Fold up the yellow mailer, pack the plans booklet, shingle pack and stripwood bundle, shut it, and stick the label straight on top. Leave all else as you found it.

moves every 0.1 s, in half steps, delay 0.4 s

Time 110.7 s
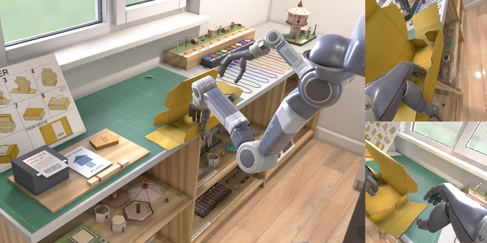C531 R564677643470592476407477528051t515514624i521580625m504579625r487580621l472582610e647671597 L533702582498600496500496400093t515505624i521397625m504397626r487396622l472398603e567673495

R535522501514472519500
R530532494512474521500 Lm500508503
R526544485511476525500
R523554478511478527500 Lm500507503
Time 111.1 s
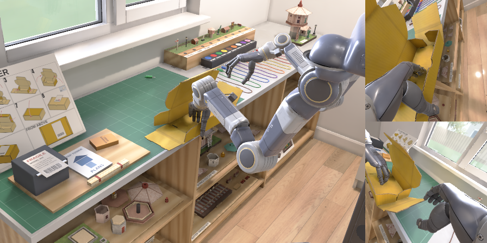C531 R572678645463591481407463504051t515514624i521580625m503580625r487581621l472582610e651672596 L533702582498600496499496400093t515505624i521397625m504397625r487396622l472398603e567673495

R520560474509478526500 Lm501507503
R513550478506484520500
R504524489504492509500 Lm501507503
R501504496502498502500
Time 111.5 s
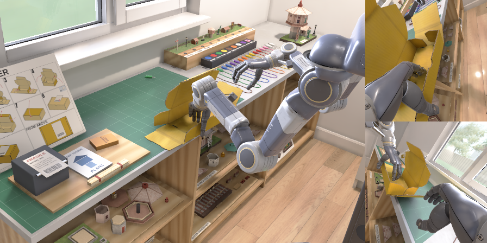C531 R578686643450584481417447483052t515513624i521581625m503580625r487581621l472583610e654674593 L533702582498600496499496400093t515505624i521397625m504397625r487396622l472398603e567673495

hold
Lm501506503
Lt500501500
R498500500
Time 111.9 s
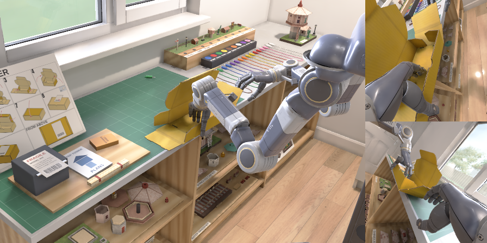C531 R580694640442579479426438473052t515513624i521581625m503580625r487581621l472583610e654675591 L533702582498600496499496400093t515505624i521397625m504397625r487396622l472398603e567673495

hold
R496500499
Lt500499500m501505503
hold
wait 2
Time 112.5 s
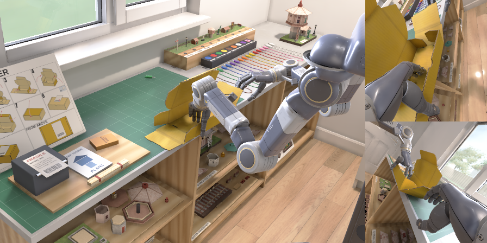C531 R580694640442579479426438473052t515513624i521581625m503580625r487581621l472583610e654675591 L533702582498600496499496400094t516506624i521397625m504397625r487396622l472398603e567673495

hold
Lm500505502
hold
Lm500504502
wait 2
Lt499500501m501504502
Lt499499501
Lt499499500
Lt499499500
R495502495
R478504477500502500500
R463502464500502498500
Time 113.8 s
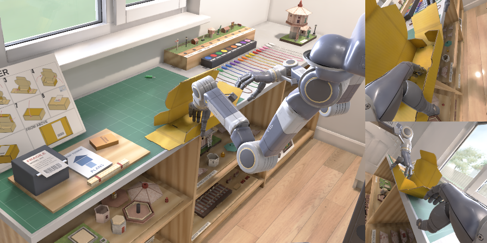C531 R580694640442579479426438473052t515513624i521581625m503580625r487581621l472583610e654675591 L533702582498600496499496400094t516506624i521397625m504396625r487396622l472398603e567673495

R462490466501494494500
R465474474504486491500t500499500i500501500m501501500r500501500l500501500 Lm501504503
R466464479507480487500
R467464481507476485500t500498500i500502500m500503500r500502500l501502500
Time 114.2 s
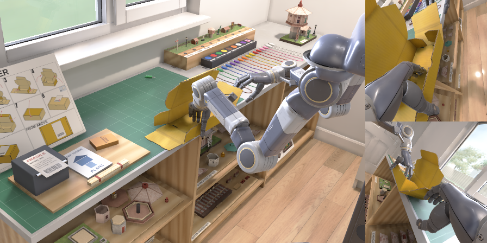C531 R576695635442579479426439474052t515513624i521581625m503580625r487581621l472583610e654676588 L533702582498600496499496400094t515506624i521397625m504396625r487396622l472398603e567673495

R467466483508474483500t500498500e479472551
R463468480510474484500t500497500i500503500m500505500r500503500l500503500
R453468470509470488500i500506500m500510501 Lt500499500m502502502
R445476460509468488500t501500500i500505500r501500500l500499500 L508534489485506495500
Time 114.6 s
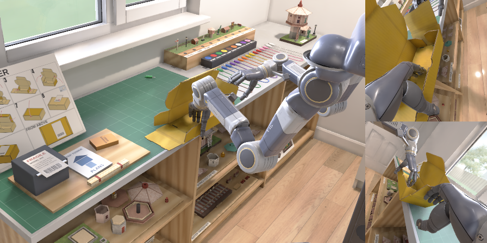C531 R569688630453585476425447460054t515512624i521581625m504581625r487582621l472585610e650673594 L533702582498600496499496400094t515506624i521397625m504396625r487396622l472398603e567673495

R440488455508472493500t500501500m501513501r500499500l500500499 L506536491485520493500m503492502
R446498454504478499500m501515501 L504536491485532493500m503486502
R466502466i501505499m501518500l500500499 L508534493487524495500m504479502
R485500483i501503500m501516500l500499500 Lm504478501
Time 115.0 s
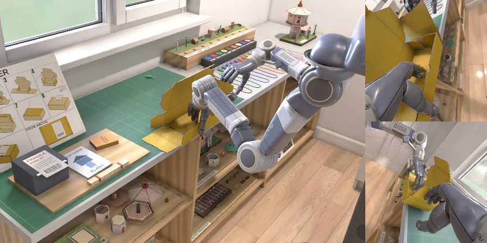C531 R562683627468591473430458443053t515510624i521581626m504574625r487585621l472587610e643665604 L531701582497600496500496400088t515506624i521397625m501410625r487396622l472398603e567673495

R497500495i500499500 Lm505479500
R498502500500498500500 L511530494m505480500
Rm500503500 L509530496487504495500m505483499
Ri500499500m500501500 L509530496
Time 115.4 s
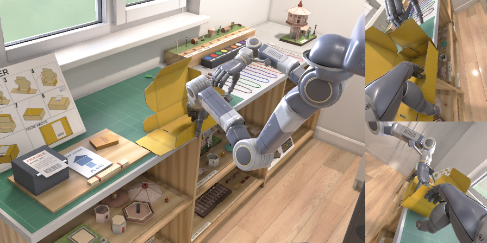C531 R554683620471591471435459436060t515511624i521585625m504587625r487584621l472586609e638663605 L530702581496600496488495401090t516505624i521397625m503404625r487396622l472398603e564671496

Rm499499500 Lt499500500m503489499
R500500500m499498500 Lm501493500
Rm499497500 Lm501497501
R500502500m500497500 Lm500502502
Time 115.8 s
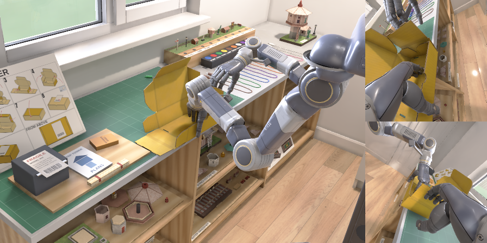C531 R554683620471591471436459435061t515511624i521583625m505590625r487584621l472586609e638663605 L530702581497600496488495401096t516505624i521397625m506391625r487396622l472398603e564671496

Rm500497500 Lm500505503
Lm499508503
Rm500499501 Li501499500m499511503
Lm498513504
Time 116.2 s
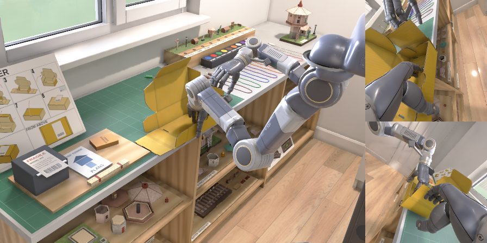C531 R554682620471591471436459435058t515511624i521583625m504586625r487584621l472586609e638663605 L531702581497600496487495401096t515506624i521397625m507383623r487396622l472398603e564672496

Lm498516504
Lm498518504
Rm500501500 Lm498520504
Lm498522504
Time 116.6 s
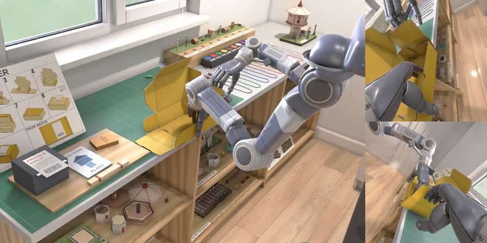C531 R554683621471591471436459435057t515511624i521583625m504582626r487584621l472586609e638663605 L531702582498600496487496401096t515506624i521397625m506384623r487396622l472398603e564672496

Lm499523503
Li501498499m499525503
Rm500502499 Lm499526503
Lm499526503
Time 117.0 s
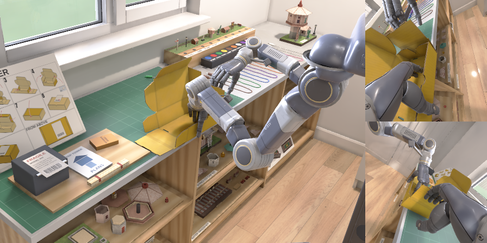C531 R555683621471591471436459435057t515511624i521583625m504582626r487584621l472586609e638663605 L531702582498600496486496401096t515506624i521397625m504386623r487396622l472398603e564671496

Li501496499m500524503
Lm500523503
Rm500503500 Li501495498
Li500498499m501514503
